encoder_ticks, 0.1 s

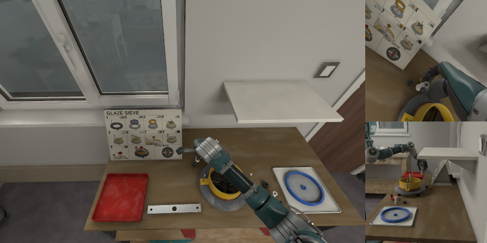R joints 23 26 -39 100 11 -73 42, 550 -97 165, -1 0 -100, 100 -1 -1, 12, tips 15 34 125, 23 60 125, 6 62 126, -10 42 56, -22 42 51. Torso joints 857. Base. Camera 135 -7 821, 70 -3 -71, -4 -100 0
2305,2347,1608,3188,2170,1219,2524,12,15,34,125,23,60,125,6,62,126,-10,42,56,-22,42,51,857,0,0,2048

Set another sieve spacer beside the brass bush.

2350,2288,1593,3036,2155,1304,2505,0,16,48,120,22,54,123,6,53,122,-10,43,56,-21,42,51,857,0,0,2048
